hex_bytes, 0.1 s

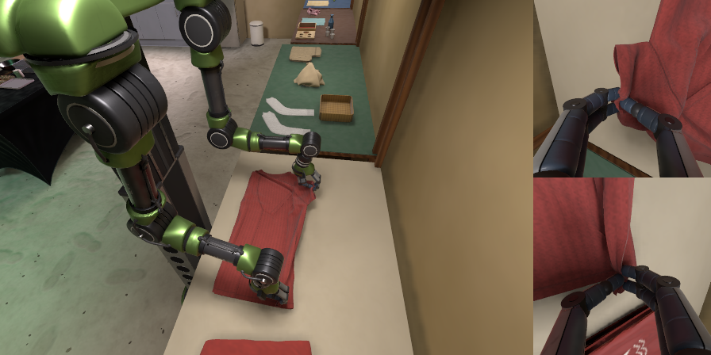R 4 900 300, 41 91 -7, 89 -42 -16, 0, tips 0 -6 142, 12 7 145, -12 7 144. L 164 844 745, 40 92 -7, -90 40 16, 0, tips 0 5 142, 12 -8 145, -12 -9 145. Base. Camera 1748, -3 72 69, 100 5 0

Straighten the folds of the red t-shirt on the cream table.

80280A8038127F87FCFFF8008008008008008008008008008007EB8487BF7FD802FFF800800800800800800800800800800800800
